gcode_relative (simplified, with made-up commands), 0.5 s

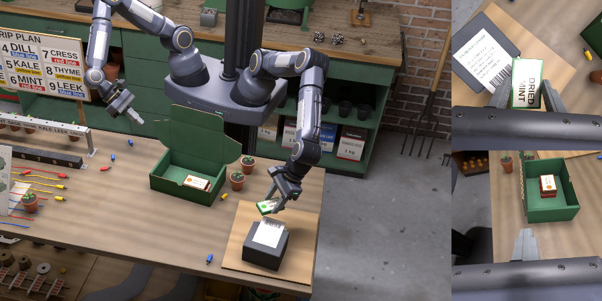R 460 -121 990, -9 75 -65, 99 12 0, 0. L 568 457 955, 23 -31 -92, -68 -73 8, 48. Base. Camera 1687 819 2160, -69 -33 -65, -46 89 4

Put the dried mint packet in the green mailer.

T1 G91 G1 X-0.1 Y-0.4 Z0.0
T2 G91 G1 X-25.4 Y-68.7 Z1.3 A0.5 B-0.1 C-20.9 S38.4
